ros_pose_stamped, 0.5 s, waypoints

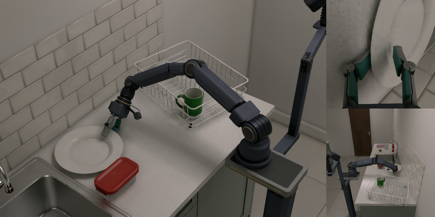R 670 183 21, 0 72 -70, 0 70 72, 42. Camera -458 1197 1394, 49 -59 -64, -78 -62 -3
pose: {position: {x: 0.6702, y: 0.1833, z: 0.0210}, orientation: {x: 0.001, y: -0.921, z: -0.390, w: 0.001}}
gripper: {position: 0.0415}

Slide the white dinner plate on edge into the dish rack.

pose: {position: {x: 0.6696, y: 0.1845, z: 0.0199}, orientation: {x: 0.001, y: -0.920, z: -0.391, w: 0.001}}
gripper: {position: 0.0015}
